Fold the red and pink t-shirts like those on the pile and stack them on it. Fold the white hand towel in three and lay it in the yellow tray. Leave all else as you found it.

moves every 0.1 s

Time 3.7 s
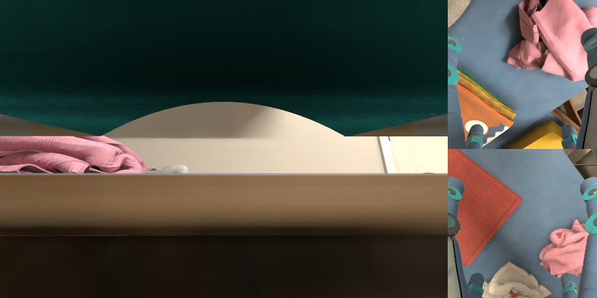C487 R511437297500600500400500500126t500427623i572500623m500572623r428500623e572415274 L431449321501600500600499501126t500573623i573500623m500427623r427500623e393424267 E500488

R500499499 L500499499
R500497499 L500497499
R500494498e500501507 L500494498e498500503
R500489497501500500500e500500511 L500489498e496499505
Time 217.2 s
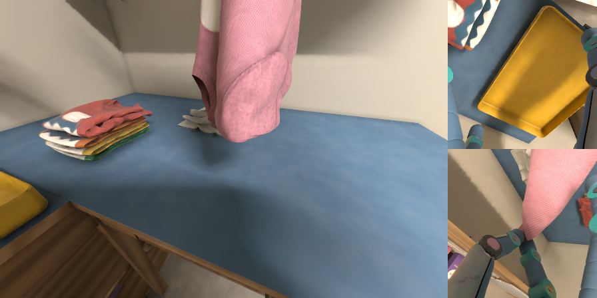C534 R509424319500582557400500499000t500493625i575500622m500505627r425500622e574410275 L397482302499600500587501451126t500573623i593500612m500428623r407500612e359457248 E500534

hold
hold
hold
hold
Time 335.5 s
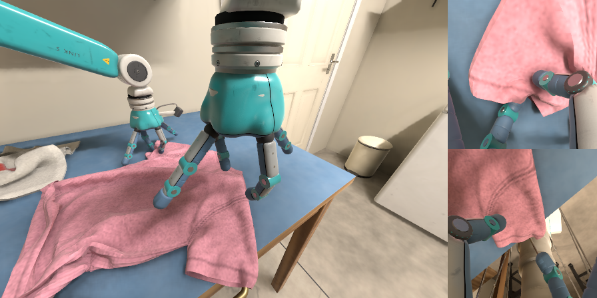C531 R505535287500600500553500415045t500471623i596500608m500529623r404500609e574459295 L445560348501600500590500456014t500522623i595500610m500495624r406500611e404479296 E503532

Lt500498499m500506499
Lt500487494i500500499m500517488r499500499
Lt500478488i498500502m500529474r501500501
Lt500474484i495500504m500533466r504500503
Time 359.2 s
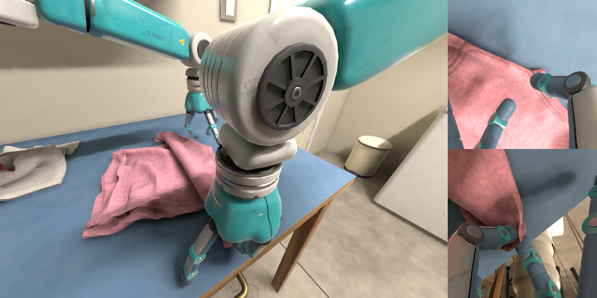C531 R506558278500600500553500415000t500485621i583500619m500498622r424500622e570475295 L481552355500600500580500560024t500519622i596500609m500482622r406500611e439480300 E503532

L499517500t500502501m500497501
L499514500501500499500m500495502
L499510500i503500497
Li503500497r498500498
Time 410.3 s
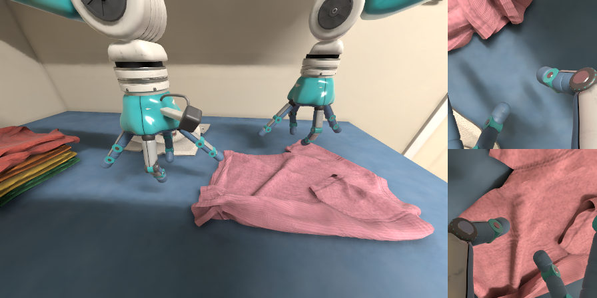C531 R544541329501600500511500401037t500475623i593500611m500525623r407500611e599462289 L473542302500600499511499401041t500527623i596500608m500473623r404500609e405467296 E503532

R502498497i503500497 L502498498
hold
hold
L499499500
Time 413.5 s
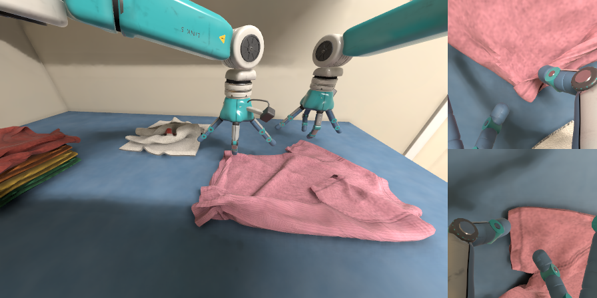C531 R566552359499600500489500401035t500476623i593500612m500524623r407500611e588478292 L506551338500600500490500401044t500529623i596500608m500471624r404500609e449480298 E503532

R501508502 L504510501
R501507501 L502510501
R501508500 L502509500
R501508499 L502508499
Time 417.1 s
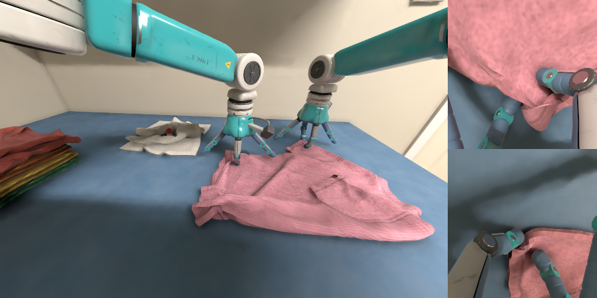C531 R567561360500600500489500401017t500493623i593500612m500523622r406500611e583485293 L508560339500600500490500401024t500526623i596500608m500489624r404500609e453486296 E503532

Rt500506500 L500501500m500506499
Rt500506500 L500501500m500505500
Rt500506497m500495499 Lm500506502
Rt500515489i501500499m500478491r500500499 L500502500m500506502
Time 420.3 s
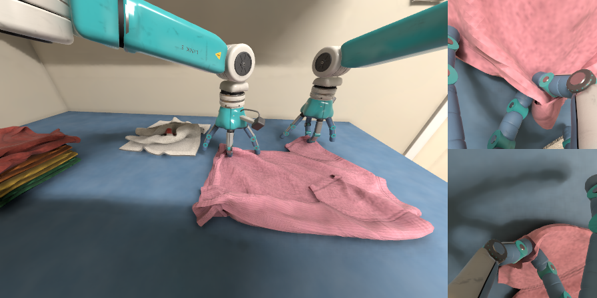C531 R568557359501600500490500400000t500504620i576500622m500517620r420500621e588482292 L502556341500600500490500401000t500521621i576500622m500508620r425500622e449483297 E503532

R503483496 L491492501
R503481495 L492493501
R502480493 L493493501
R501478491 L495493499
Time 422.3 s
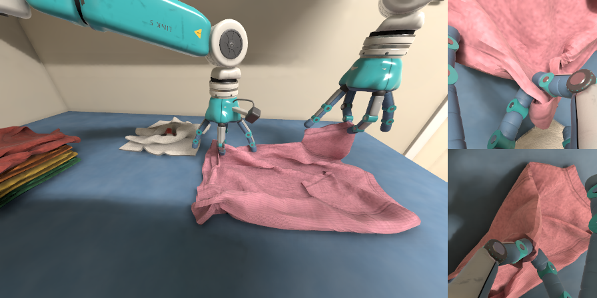C531 R566533324500600500490500401000t500504620i576500622m500517620r420500621e618459278 L498550332500600499489499401000t500521621i576500622m500508620r425500622e437477300 E503532

R498500478e508498493 L500500492
R499501480 L500501493
R498503482 L499501493
R498507483 L499502493
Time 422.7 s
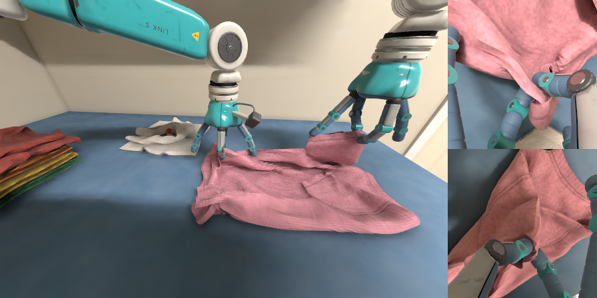C531 R566535316500600500490500401000t500504620i576500622m500517620r420500621e621458275 L498551329500600499489499401000t500521621i576500622m500508620r425500622e436478300 E503532

R498511484 L500502494
R498514485 L500503494
R497517486 L500503494
R497520486 L500504494
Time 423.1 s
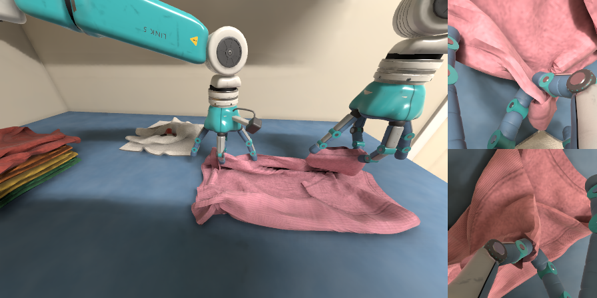C531 R565542310500600500490500401000t500504620i576500622m500517620r420500620e622461274 L498553327500600499489499401000t500521621i576500622m500508620r425500622e435478300 E503532

R498521487 L500505495
R498523488 L500506495
R497522490 L500505495
R498513493 L500503496
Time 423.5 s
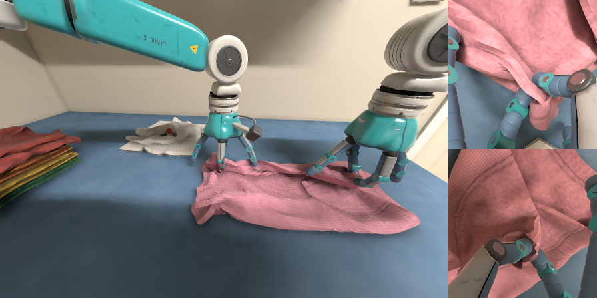C531 R564551306500600500490500401000t500504620i576500622m500517620r420500620e622467275 L498555325500600499489499401000t500521621i576500622m500508620r425500622e435480300 E503532

R500503497 L500500498
hold
hold
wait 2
R499500497m500470479 L499498497t500478487m500527472
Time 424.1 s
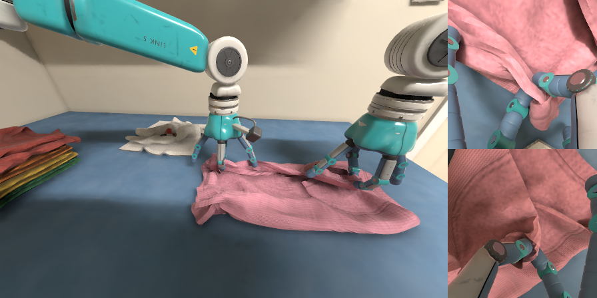C531 R564552305500600500490500401000t500504620i576500622m500517620r420500620e622467275 L498556325500600499489499401000t500521621i576500622m500508620r425500622e435480300 E503532

R499501495t500508491i505500498m500477487e499498501 L499498496t500484492i505500497m500515485r494500497
R499501494t500487501i514500492m500494498r491500494 L499499495t500496498i514500492m500489499r486500492
R499499494t500474504i515500491m500508503r487500491 L499499495t500506502i515500491m500465505r486500491
R500498494t500471504i514500490m500513504 L499497494t500509502m500463503r489500493
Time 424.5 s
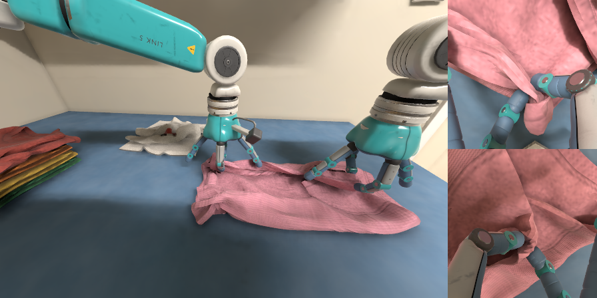C531 R564552303500600500490500400016t500487622i588500615m500517621r412500616e622467275 L498555323500600499489499401018t500522621i588500615m500491622r413500615e434480300 E503532

R500495493i510500492m500514504 L499495492t500510503i510500492m500469503r489500492
R499491493t500491500m500507501 L499492490501500500500t500504501m500486500
R499485493r497500497 L499488488m500496500
R499478493r497500497 L498481488
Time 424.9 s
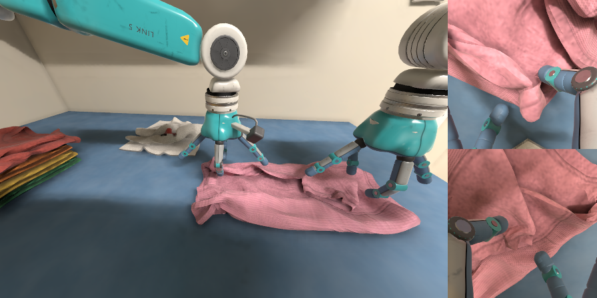C531 R563548300500600500490500401040t500473623i596500609m500527623r407500612e623465273 L497552319500600500489500401045t500529623i595500609m500471623r404500609e432477300 E503532

R500471494r497500497 L497474489
R500465496r498500498 L496467491
R500464497 L497464493
R499476498r498500498 L498475496
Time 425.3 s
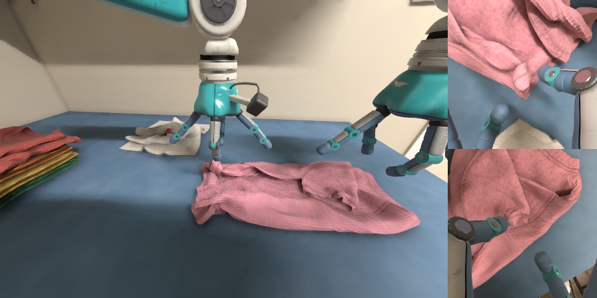C531 R563534299500600500490500401040t500473623i596500609m500527623r408500613e625457270 L496539316500600500490500401044t500529623i596500608m500471623r404500609e428470301 E503532

R500491499r495500496 L499490498
hold
hold
R492499510t500498500m500502500 L497500488501500500500
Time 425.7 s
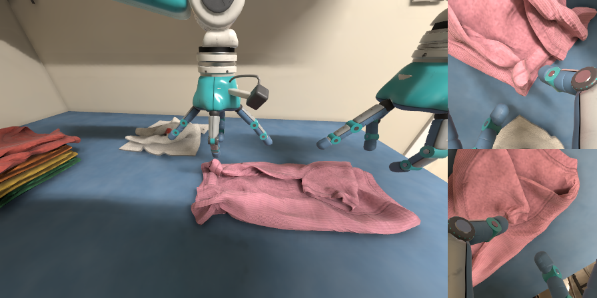C531 R563534300500600500490500401040t500473623i596500609m500527623r405500610e625456270 L496538316500600500490500401044t500529623i596500608m500471623r404500609e428468301 E503532

R483498522 L493502477502500500500t500496499i499500501m500505499
R478498528 L490503473502500500500t500499500i501500500m500501500
R478499526e475501521 L491502473502500500500t500495499i499500501m500506499
R478500524 L493502474502499499500t500501501i501500500m500499501
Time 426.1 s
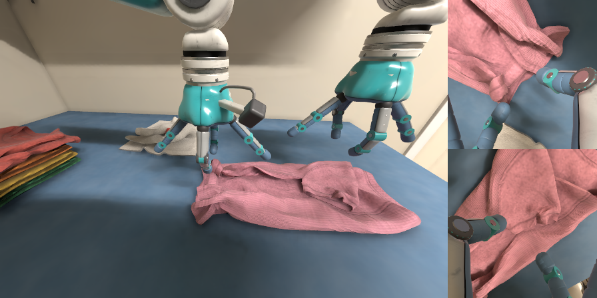C531 R554534311500600500490500401044t500471623i596500609m500529623r404500609e617457278 L492539304500600503490503401038t500526623i596500609m500475622r404500609e424467300 E503532

R476499523 L493502476502500499500
R473499522 L493502478502500500500
R473499521 L494502481503500500500t500501500i501500499
R473500519 L495502483503500500500
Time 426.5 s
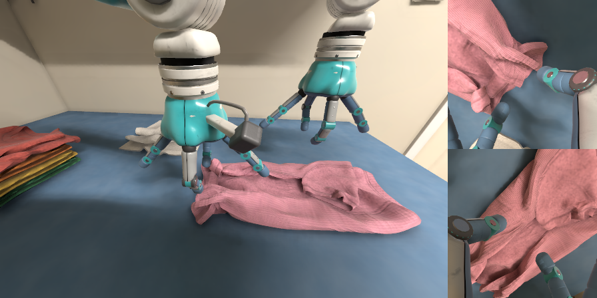C531 R543534321500600500490500401044t500471623i596500609m500529623r404500609e605460286 L490540296501600507490507401041t500528624i596500608m500473623r404500609e421467300 E503532

R472500517 L496503486502500500500
R470500515 L497503489502500500500
R469500514 L498503492502500500500
R466502513 L499503495
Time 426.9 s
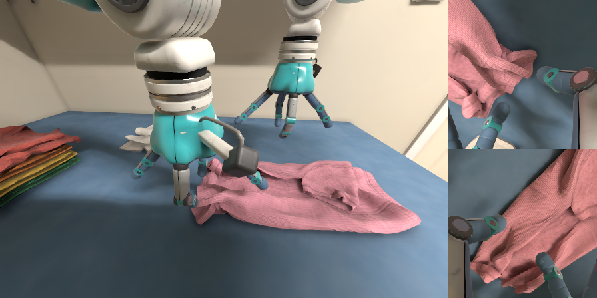C531 R531534327500600500490500401044t500471623i596500609m500529623r404500609e592463291 L489542292501600510490510401042t500528623i596500608m500473623r404500609e421468300 E503532

R462504512e461507510 L500503498
R457507512e456507508 L500503499
R455509512 L500503499
R456511510 L500504498
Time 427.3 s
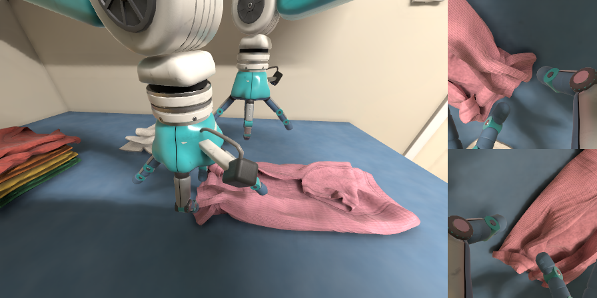C531 R514538332500600500490500401044t500471623i596500609m500529623r404500609e573467295 L489544291501600510490510401042t500528623i596500608m500473623r404500609e422470300 E503532

R458513509 L500504498
R465513507 L500504498
R472514504 L500504499
R481515502 L500503499
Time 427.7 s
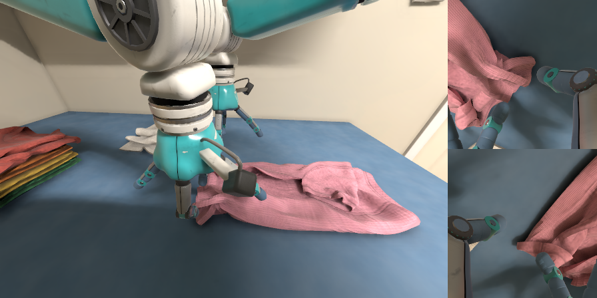C531 R497545336500600500490500400044t500471623i596500609m500529623r404500609e555474294 L489547291501600510490510401042t500528623i596500608m500473623r404500609e422471300 E503532

R486517501 L500502499
R491516500 L500502499
R494513498 L500502499
R497507496499501500500 L500502499
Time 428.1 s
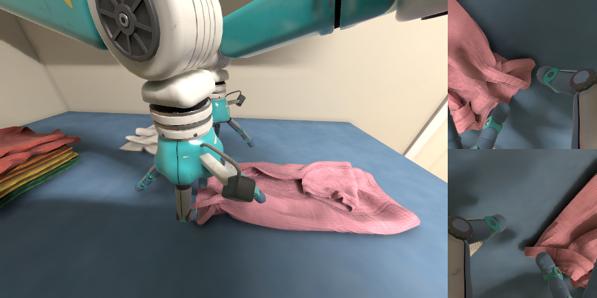C531 R494552336500600500490500401044t500471623i596500609m500529623r404500609e548480292 L489548291501600510490510401042t500528623i596500608m500473623r404500609e422472300 E503532

R498502492498500500500 L500501499
R498500488498500501500 L500501499
R499499486498500501500e508496503
R499499486498500500500 L500500499
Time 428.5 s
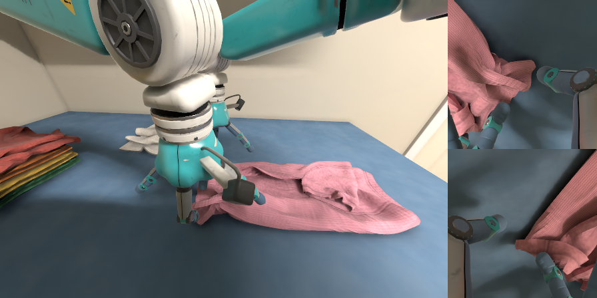C531 R493553331500600497490497401044t500471623i596500609m500529623r404500609e550479292 L489549291501600510490510401042t500528623i596500608m500473623r404500609e422473300 E503532

R499499487498500500500 L500500499
R499500488497500500500 L500500499
R499502490496500500500 L500500499
R499503491496500501500
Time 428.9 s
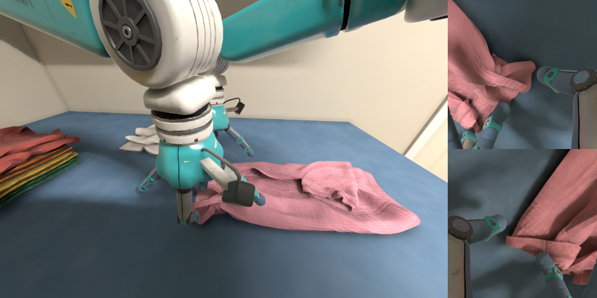C531 R492554326500600492490492401044t500471623i596500609m500529623r404500609e551480292 L489550291501600510490510401042t500528623i596500608m500473623r404500609e422473300 E503532

R499503492497500501500
R500501495 L500499499
hold
hold
hold
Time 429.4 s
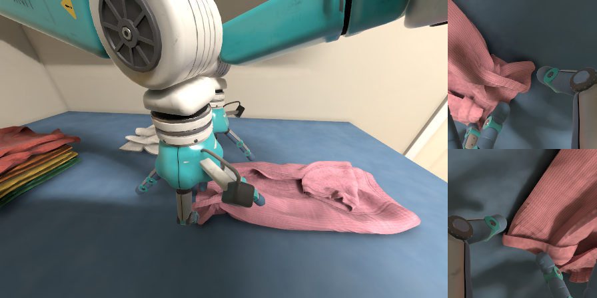C531 R492555325499600490490490401044t500471623i596500609m500529623r404500609e552481292 L489550291501600510490510401042t500528623i596500608m500473623r404500609e422473300 E503532

R501501499 L501503500
R501503498 L501507500
R501503498 L501509500501500499500
R502502499 L501508500
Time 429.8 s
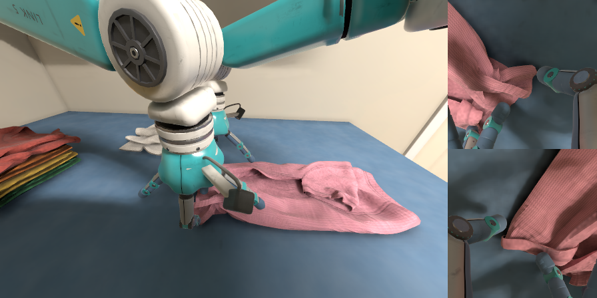C531 R493556324499600490490490401044t500471623i596500609m500529623r404500609e552481292 L489553291501599510490510401042t500528623i596500608m500473623r404500609e423475300 E503532

R502503499 L501509499
R502503498 L502509499
R501503498499500500500 L502509500
R501503498 L501508500
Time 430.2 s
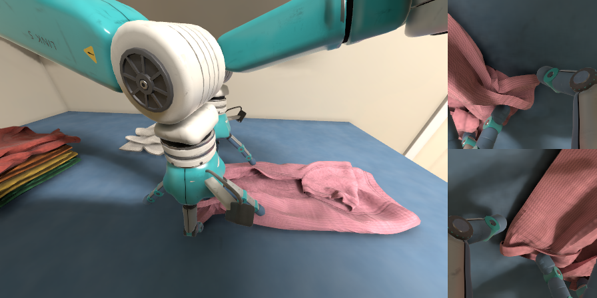C531 R493558324499599490490490401044t500471623i596500609m500529623r404500609e552482292 L490557291501599511490511401042t500528623i596500608m500473623r404500609e424478300 E503532

hold
L500500499
hold
hold
R501499499 L500499500
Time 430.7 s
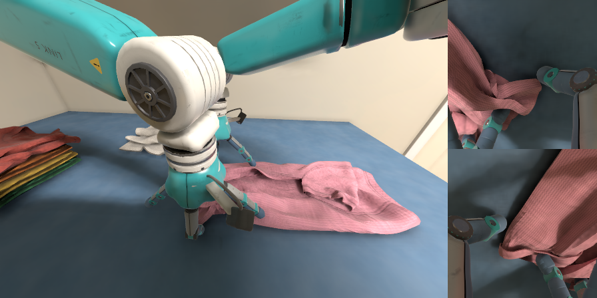C531 R494558324499599489490489401044t500471623i596500609m500529623r404500609e552483292 L490558291501599511490511401042t500528623i596500608m500473623r404500609e424479300 E503532

R501501499 L500501500
R500502499 L500502499
R499502499 L500501499
R500501499 L500501499
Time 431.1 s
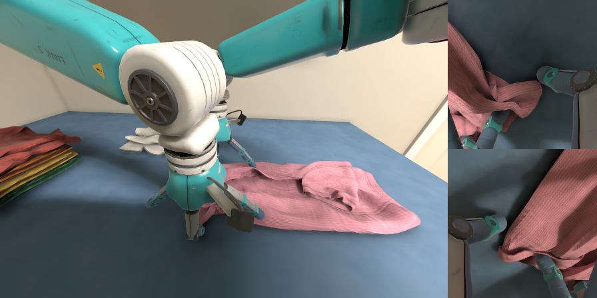C531 R494560324499599489490489401044t500471623i596500609m500529623r404500609e552484292 L490559292501599511490511401042t500528623i596500608m500473623r404500609e424480300 E503532

R500502499 L500501500
R500502499 L500501500
R499502498 L500502500
R500501499
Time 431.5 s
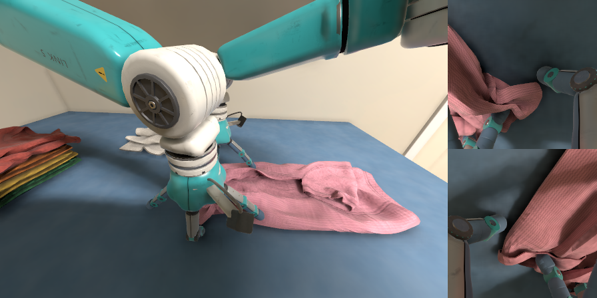C531 R494561324499599490490490401044t500471623i596500608m500529623r404500609e552485292 L490560292501599510490510401041t500527623i596500608m500473623r404500609e424480300 E503532

R500502499 L500501500
hold
Rt500500501
Lm500499500
Rt500499501
Rt500499501
Rt500504500m500495500 Lt500496500m500505500
hold
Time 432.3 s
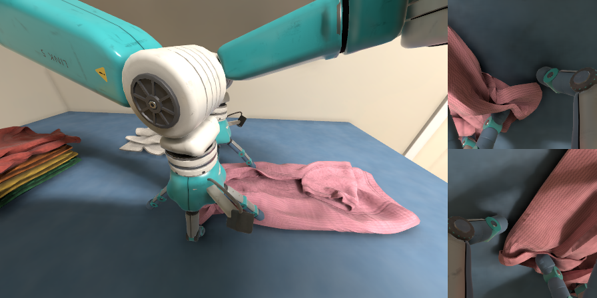C531 R494561324499600490490490401042t500473623i596500608m500528623r404500609e552484292 L490560292501599510490510401040t500527623i596500608m500474623r404500609e424480300 E503532

Rt500505500 Lt500496500m500505500
Rt500505500m500495500 Lt500495500m500506500
Rt500505500m500495500 Lm500506500
Rt500505500m500495500 Lt500495500m500506500
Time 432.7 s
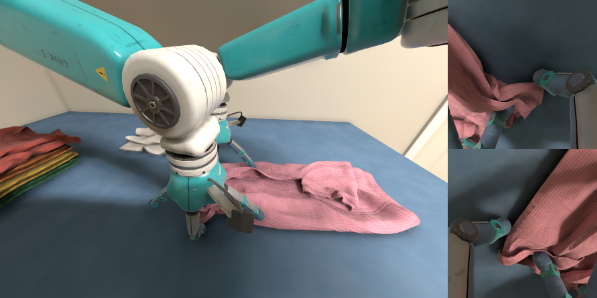C531 R494561324499600490490490401034t500477623i596500608m500524623r404500609e552484292 L490560292501599510490510401030t500523623i596500608m500479624r404500609e424480300 E503532

Rt500505500m500494500 Lt500495500m500506500
Rt500505500m500494500 Lt500495500m500506499
R500502498t500505500m500493500 Lt500495500m500507499
Rt500505500m500493499 L499502499t500495500m500507499
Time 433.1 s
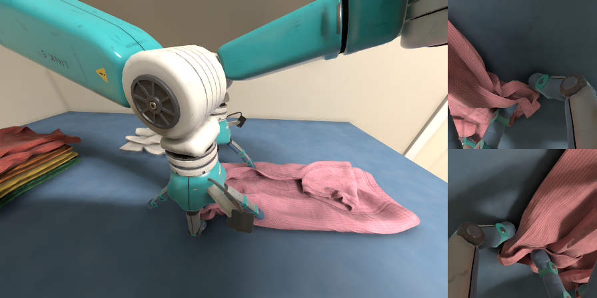C531 R494561324499599489490489401025t500482623i596500608m500521624r404500609e552485292 L490560292502599511490511401020t500517623i596500608m500484624r404500609e424480300 E503532

R500502499t500505500m500498499 Lt500495500
Rt500505500 Lt500495500m500502499
Rt500505500 Lt500495500
Rt500505500 Lt500495500
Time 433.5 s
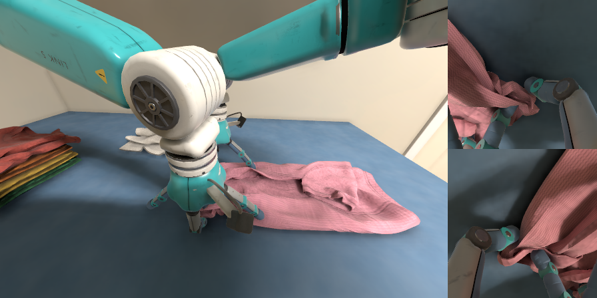C531 R494561324499599489490489401021t500487623i596500608m500521624r404500609e552485292 L490560292502599511490511401014t500512623i596500608m500485623r404500609e424481300 E503532

R500503499t500505500 Lt500495500
Rt500506500 L500502499t500495500m500501500
R500502499t500506500 Lt500495500
Rt500506500m500499500 Lt500495500
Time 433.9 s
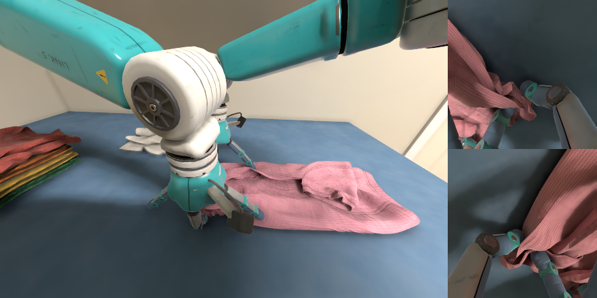C531 R494561324499599489490489401015t500493624i596500608m500521623r404500609e552485292 L490560292502599511490511401008t500506624i596500608m500485623r404500609e424481300 E503532

Rt500506500 Lt500494500
Rt500506499 Lt500494500
Rt500510493i499500501m500484493r501500500 Lt500495497m500508497
Rt500519485i497500503m500470483r503500502 Lt500485489i496500504m500523487r502500502
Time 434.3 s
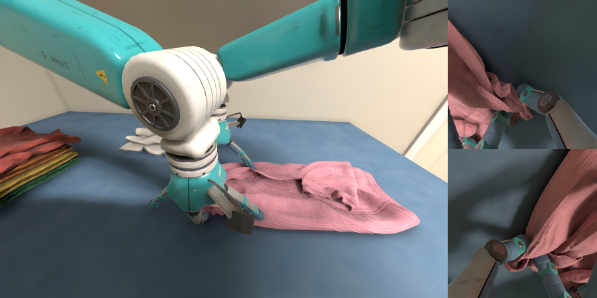C531 R493561323499599489490489401002t500502621i596500609m500518622r406500610e552485292 L490560292502599511490511401003t500501624i596500608m500485623r404500609e424481300 E503532

R501502500t500523478i495500504m500462472r505500504 Lt500477480i495500504m500535474r505500504
R501502500t500521481i495500504m500466475r505500504 Lt500474478i495500504m500536471r506500505
Ri495500504r504500503 L499502499i495500504r506500505
Rt500520482i495500504r503500502 Li495500504r505500504
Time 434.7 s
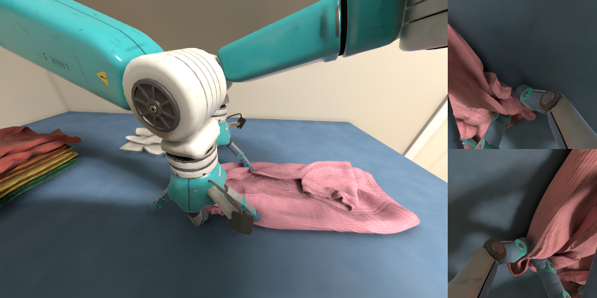C531 R493561323499599489490489401001t500503620i591500613m500517621r414500617e552485292 L490561292502599511490511401000t500501622i591500613m500487622r410500614e424481300 E503532

R501502500i495500504 Li495500504r505500504
R501503500i494500504 Li494500504
Ri494500504r499500499 Li494500504r503500502
Ri494500504
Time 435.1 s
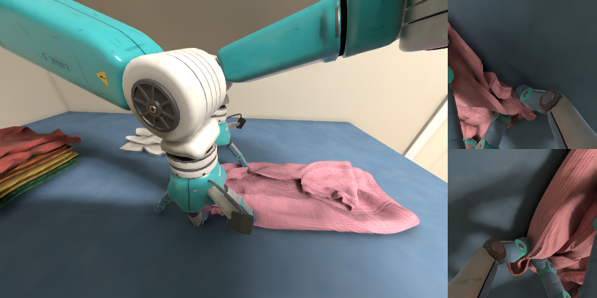C531 R493562323499599489490489401000t500503620i585500617m500517621r418500619e552485292 L490561292502599511490511401000t500501622i584500618m500487622r415500617e424481300 E503532

R501502501i494500503 Li495500503
Ri495500503r497500498 L499502499i497500502r501500501
Lr502500501
Ri495500502 Lr501500501
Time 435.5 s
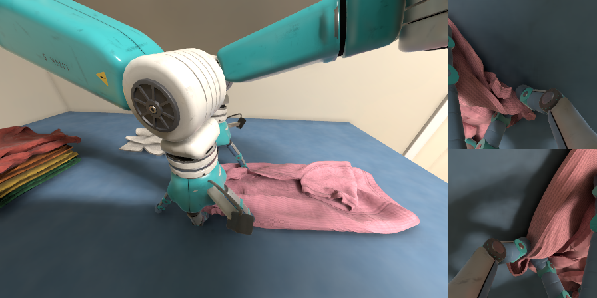C531 R493561323499599489490489401001t500503620i582500619m500517621r419500620e552485292 L490561292502599511490511401000t500501622i581500620m500487622r415500618e424481300 E503532

Ri496500502
R501503500 Li501500499
Ri495500502 Lr498500498
R501502501i496500502
Ri496500502 Li498500501
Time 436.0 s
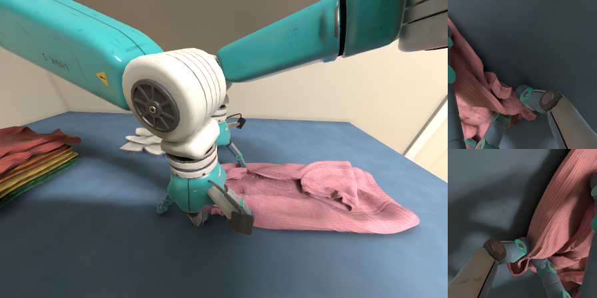C531 R493561323499599489490489401001t500503620i580500620m500517621r418500619e552485292 L490561292502599511490511401000t500501622i582500619m500487622r419500620e424481300 E503532

Ri496500502 Li497500502
hold
Li498500501
Li500500499
R501499502501500500500 L499500499i501500499
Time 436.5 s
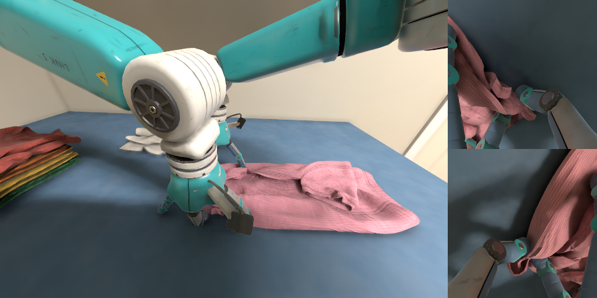C531 R493561323499599489490489401000t500503620i579500620m500517621r418500619e552485292 L490561292502599511490511401000t500501622i579500621m500487622r420500620e424481300 E503532

R501494504 L499495499499500501500i499500500
R501489506502500500500 L500490499498500501500i496500502
R501486506 L501487499
R501485504 L500486498499500500500
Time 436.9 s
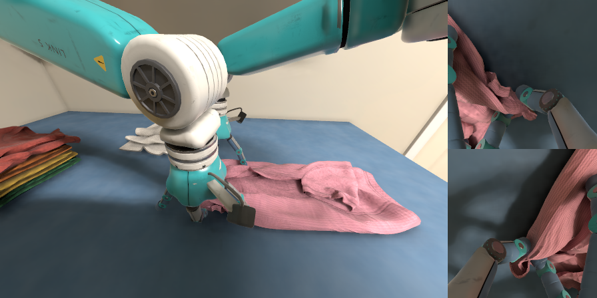C531 R494558325499600491490491401000t500503620i576500622m500516621r418500619e552483292 L490557292501600509490509401000t500501623i577500621m500487622r420500620e424479300 E503532

R501485503501501500500 L500485498499500500500
R502485503502500500500 L502485499499500500500
R503485503502499500500 L503485499499499500500
R504484503501498500500 L505485499499498500500
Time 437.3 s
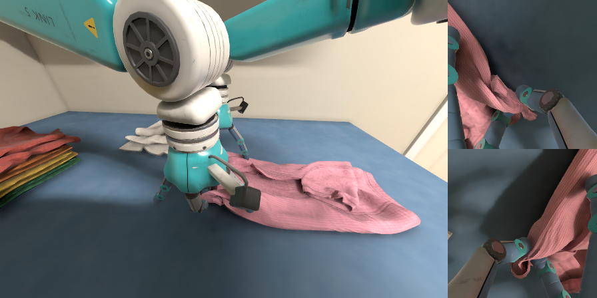C531 R495553327499600492490492401000t500503620i576500622m500516621r418500619e554480293 L491552291501600508490508401000t500501623i576500622m500487622r420500620e424475300 E503532

R505484502501497500500 L507485499499498501500
R508485502 L511486498499498501500
R510485501501498500500 L514485498498498500500
R512484501502497500500 L515485499498497500500
